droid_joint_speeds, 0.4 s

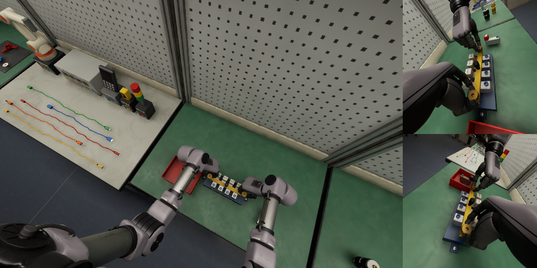R joints 14 -8 68 28 -83 -78, 422 -99 909, -16 0 -99, 18 98 -3, 10, tips 15 29 124, 22 63 125, 5 45 63, -12 43 56, -28 40 51. L joints 7 -10 76 24 -73 -62, 421 90 908, -15 -4 -99, -50 86 4, 10, tips 15 -29 124, 22 -63 125, 5 -45 63, -12 -43 55, -28 -41 51. Torso joints 714. Base. Camera 215 29 1806, 39 21 -90, 47 -88 0

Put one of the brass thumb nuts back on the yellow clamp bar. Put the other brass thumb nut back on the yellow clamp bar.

[-0.28, 0.00, 0.33, -0.06, 0.45, 0.95, 1.00, 0.000, 0.000, 0.000, 0.000, 0.000, 0.000, 0.000, 0.000, 0.000, 0.000, 0.000, 0.000, 0.000, 0.000, 0.000, 0.34, 0.01, -0.43, 0.12, -0.62, -1.73, 1.00, 0.000, 0.000, 0.000, 0.000, 0.000, 0.000, 0.000, 0.000, 0.000, 0.000, 0.000, 0.000, 0.000, 0.000, 0.000, 0.000, 0.000, 0.000, 0.000]
